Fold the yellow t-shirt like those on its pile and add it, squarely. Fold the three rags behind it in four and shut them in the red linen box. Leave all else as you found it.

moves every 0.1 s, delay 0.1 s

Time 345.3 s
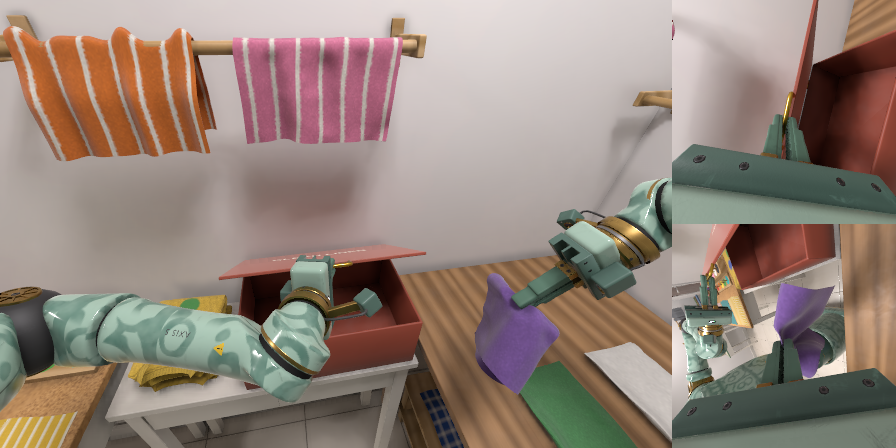C535 R566583319429570490569572510003e626570260 L497586347519527594504596471007e414567299 E500534

L499487508e499493501
Le501499500
hold
hold
L499492505503500500500
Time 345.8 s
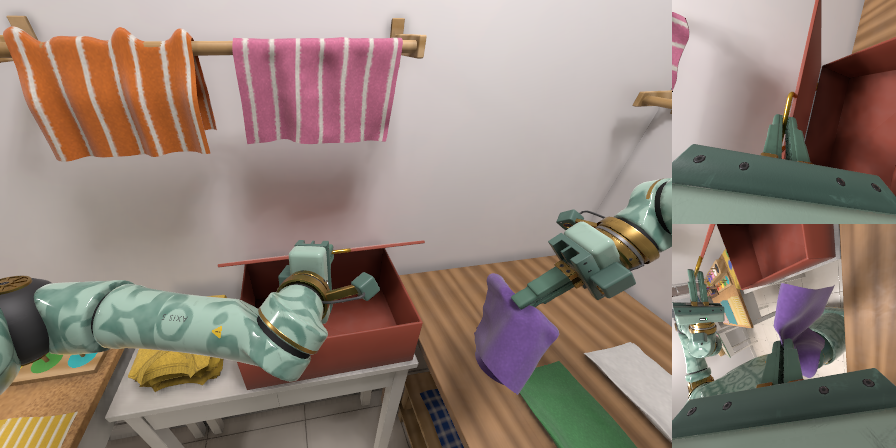C535 R566584319429570490569572510003e626570260 L497583349519526595504596473007e413565299 E500534

L498484512505500501500
L498481516506499501500
L498482516506499500500
L498483516506500500500e499486503
L497483517506500500500
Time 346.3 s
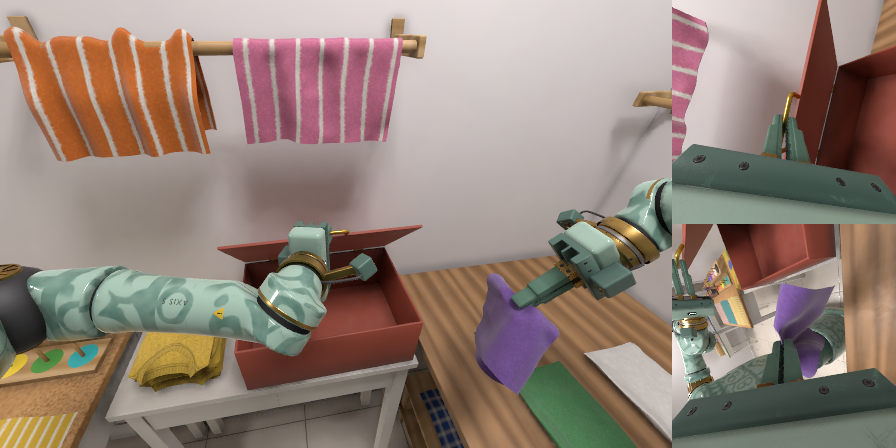C535 R566583319429570490569572510003e626570260 L496575357519517597502598482007e413560300 E500534

L497484517506500500500
L496485517505499500500
L496485518506499500500
L496486518506499500500
L496486519506499500500
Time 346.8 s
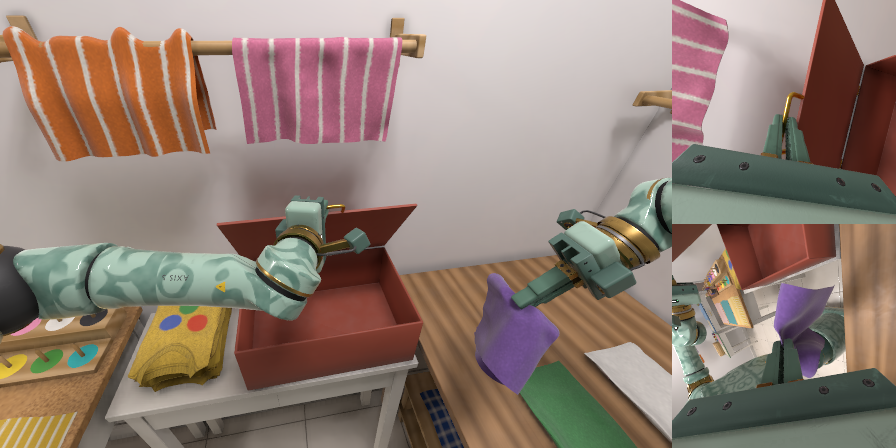C535 R566583319429570490569572510003e626570260 L494568366519509598501600490007e412555301 E500534

L496487520507499500500
L496488519507499500500e503493502
L496489519506499500500
L496489520506499500500
L496490520507500500500
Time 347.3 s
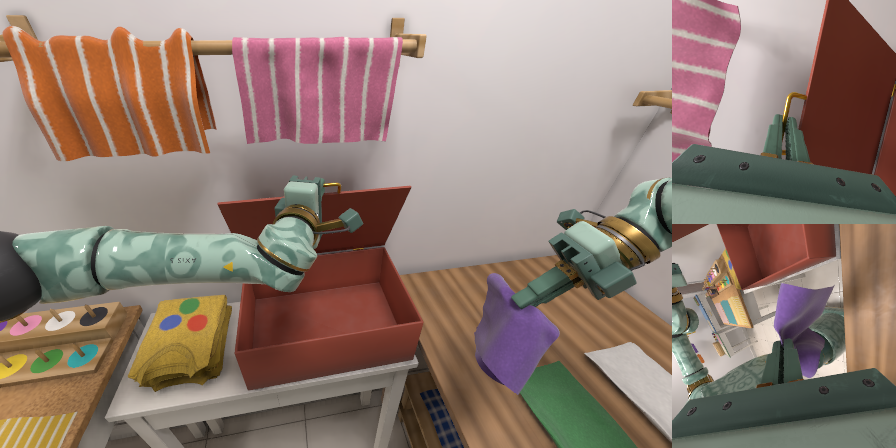C535 R566583319429570490569572510003e626570260 L492562376519500598499600501007e413551302 E500534

L496491520507500500500
L496491520506499499500
L496492520506499499500
L497493519506499500500e509498503
L498495511
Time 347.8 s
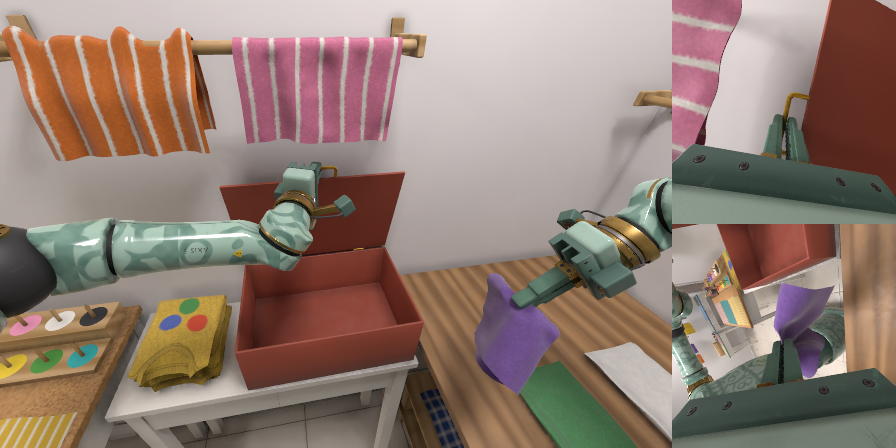C535 R566583319429570490569572510003e626570260 L490558389520489597497599512007e416550303 E500534

L499496503
hold
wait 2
L500498499501500499513
hold
hold
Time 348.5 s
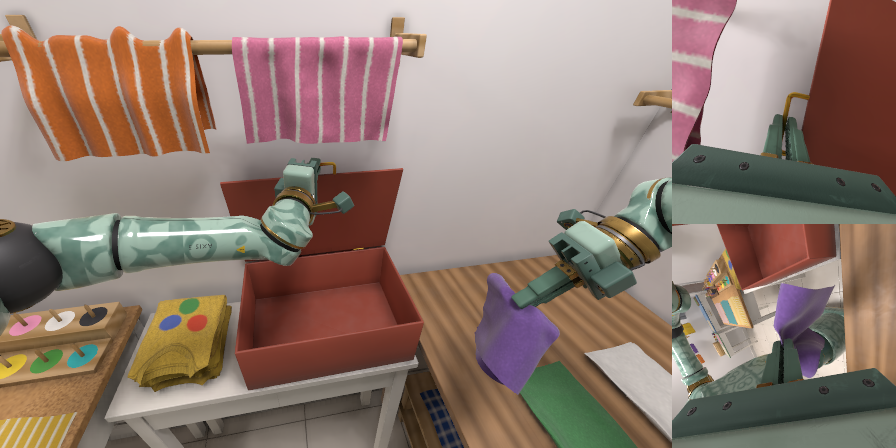C535 R566583319429570490569572510003e626570260 L490557390519488597497599513016e416549303 E500534

hold
hold
hold
hold
hold
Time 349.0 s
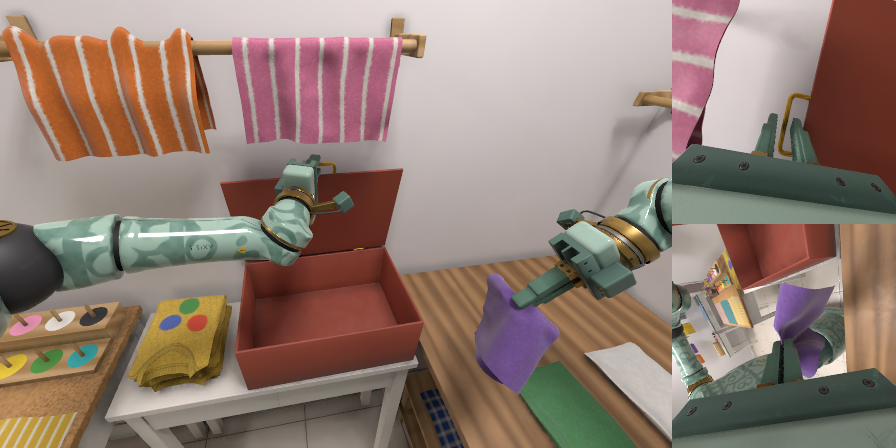C535 R566583319429570490569572510003e626570260 L490557390519487597497599514020e416550303 E500534

hold
hold
L500499499
L500499498
L498500491
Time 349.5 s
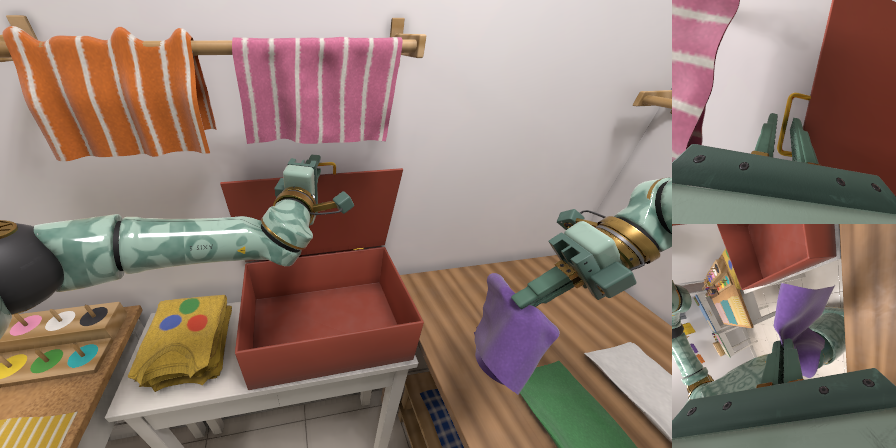C535 R566583319429570490569572510003e626570260 L490557390519487597497599514020e416550303 E500534

L496501483
L495502479
L496502481
L498501488
hold
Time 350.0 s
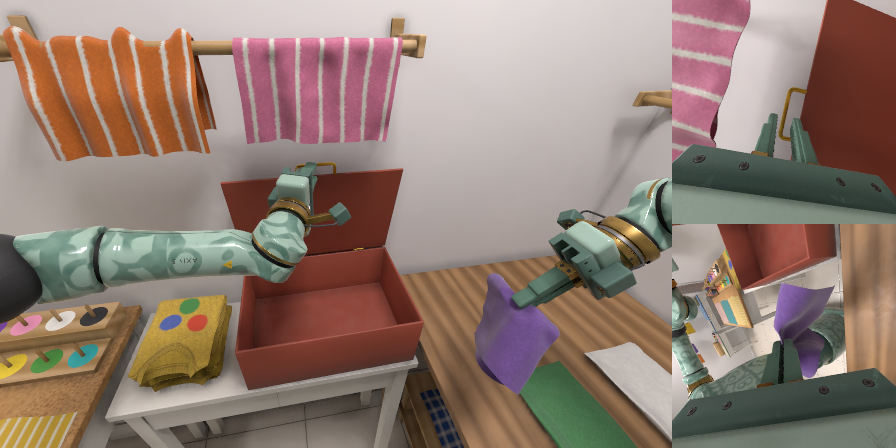C535 R566583319429570490569572510003e626570260 L488559381519487597497599513020e411552301 E500534

hold
hold
L487506491494499499500e488497495
L475513483488498498500e475495490
L469516478485499497500e469495486
L470518478485499497500e470495485
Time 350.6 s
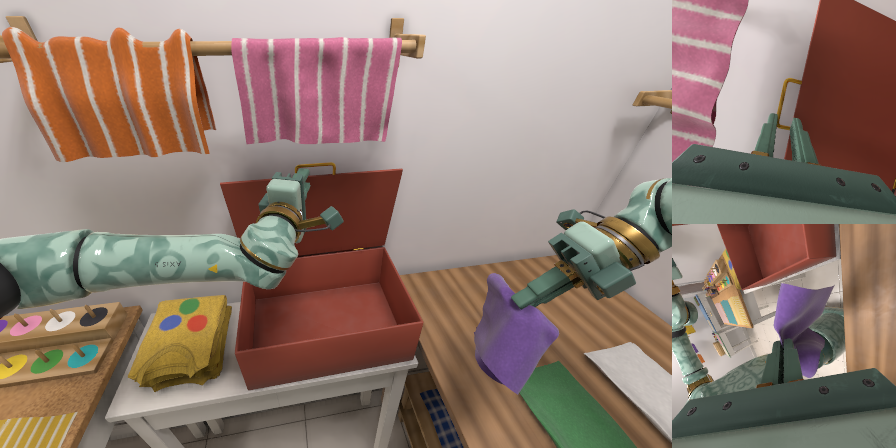C535 R566583319429570490569572510003e626570260 L482562377517498598499600503020e403551298 E500534

L471517478485499497500
L472518477484498498500
L472518476484498498500
L472519476484499498500
L472520476485499497500
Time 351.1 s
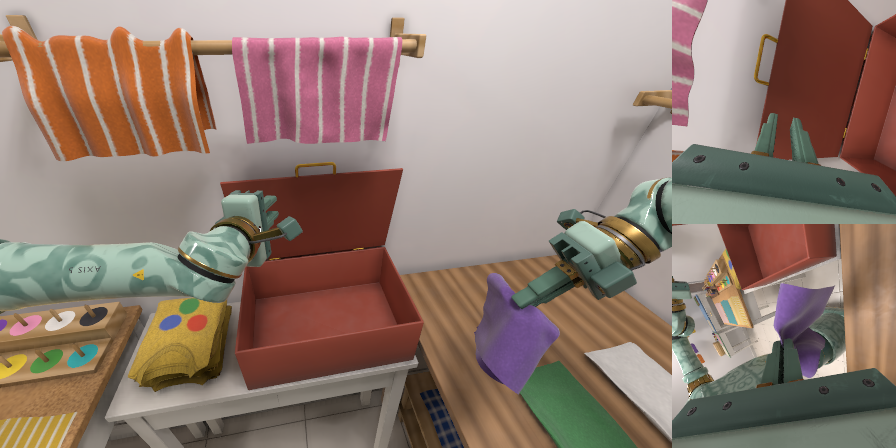C535 R566583319429570490569572510003e626570260 L467572365515524596504597475020e389548288 E500534

L473520475485499497500
L474520474484500497500e477492476
L475521473484500497500e477491475
L475521472484501497500
L475522472484501497500
